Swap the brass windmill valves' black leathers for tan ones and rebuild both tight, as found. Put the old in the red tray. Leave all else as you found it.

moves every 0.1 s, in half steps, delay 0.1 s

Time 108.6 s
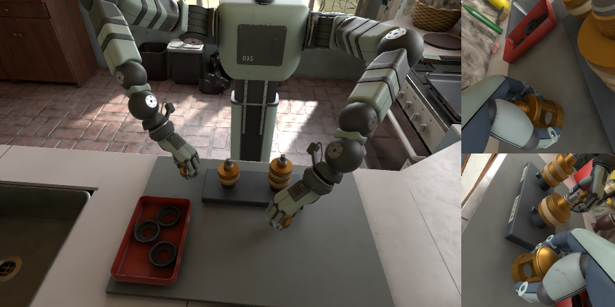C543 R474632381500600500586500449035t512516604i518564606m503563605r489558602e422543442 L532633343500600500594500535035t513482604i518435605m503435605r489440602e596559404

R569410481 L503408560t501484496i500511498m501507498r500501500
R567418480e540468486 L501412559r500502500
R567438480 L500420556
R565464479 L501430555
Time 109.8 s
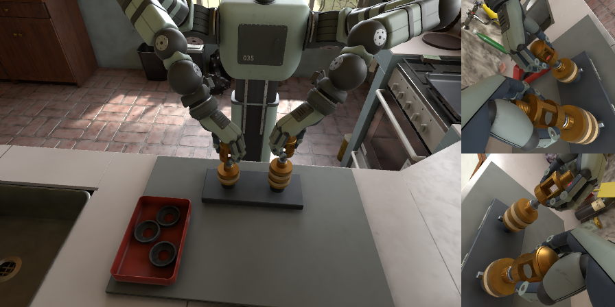C543 R500611373500600500586500449034t512516604i518564606m503563605r489557602e438532435 L533606370500600500594500535034t513482604i518435605m504436605r490442602e613542417

R501498503
hold
R501498503
hold
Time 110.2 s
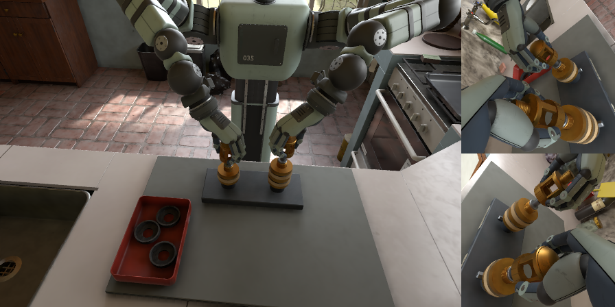C543 R500611373500600500586500449034t512516604i518564606m503563605r489557602e438532435 L533606370500600500594500535034t513482604i518435605m504436605r490442602e613542417

hold
R501498503 L499498502
R504500502 L497500501t502484496m500506499
R504504502 L496504500
R504506502 L497508501
R501508503 L499508502
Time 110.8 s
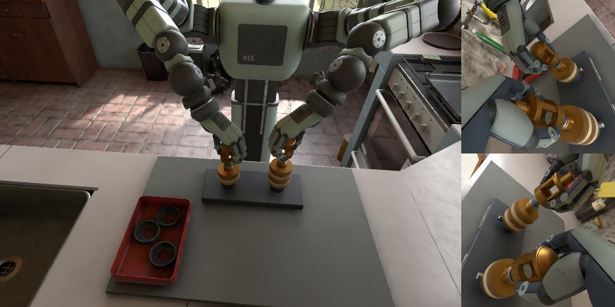C543 R500612372500600500586500449034t512516604i518564606m503563605r489557602e439533434 L533607370500600500594500535034t513482604i518435605m503436605r490442602e612543416

R500508504 L500508504
R500508504 L500506504
R499508502 L500508504
R499508502 L499508502
